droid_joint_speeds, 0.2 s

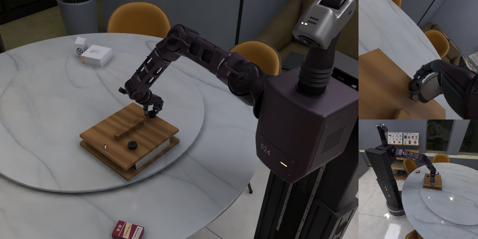R joints 45 94 -104 74 86 -65 149, 103 -631 89, 0 0 -100, -95 -30 0, 32, tips 13 16 105, 21 59 105, 5 61 105, -9 36 47, -18 35 43. Torso joints 755. Base. Camera 690 395 1020, -45 -63 -63, -83 56 2

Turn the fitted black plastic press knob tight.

[0.05, 0.40, -0.25, 0.94, -1.53, 0.68, -0.28, 0.40, 0.002, -0.036, -0.004, 0.000, 0.034, -0.003, 0.000, 0.034, -0.004, 0.001, -0.006, 0.027, -0.002, -0.003, 0.013, -0.012, 0.000, 0.000, 0.00]
